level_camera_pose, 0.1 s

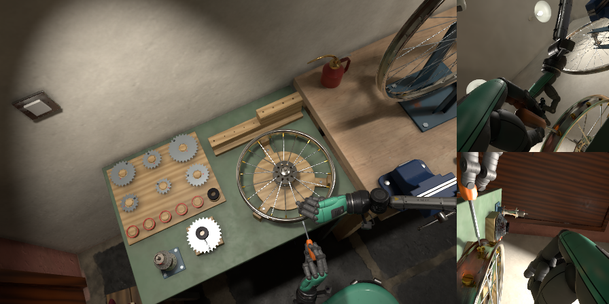R 102 1034 265, -76 42 50, -64 -31 -71, 0, tips 21 44 80, 18 48 124, 6 44 75, -10 40 66, -23 39 60. L 134 1128 145, -20 -24 95, -50 86 11, 11, tips 15 -32 124, 24 -58 125, 6 -58 125, -10 -43 56, -22 -41 51. Base. Camera 1181, -10 91 39, 99 11 0
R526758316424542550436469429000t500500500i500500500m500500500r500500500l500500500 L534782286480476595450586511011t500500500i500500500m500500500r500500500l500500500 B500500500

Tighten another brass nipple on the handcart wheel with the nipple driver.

Ri500501500r500500501 L534782286480476595450586511000t503480493i498512496m500508497
